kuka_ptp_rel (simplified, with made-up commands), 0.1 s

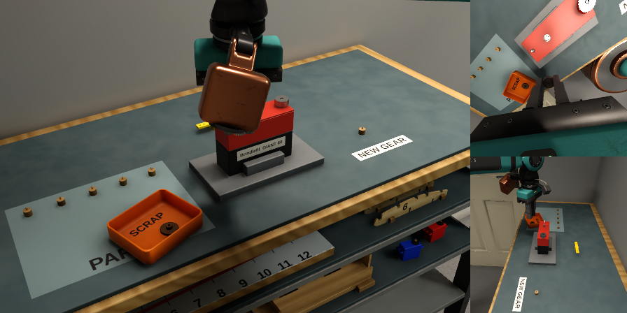R joints -42 9 84 0 86 -115, 573 470 144, 0 1 -100, -39 -92 -1, 20. Camera 6 755 520, 74 -36 -56, -45 -89 -2

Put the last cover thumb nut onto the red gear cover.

PTP_REL {A1 0.71, A2 0.91, A3 -1.20, A4 0.08, A5 0.32, A6 -11.55}
GRIP(15.3)
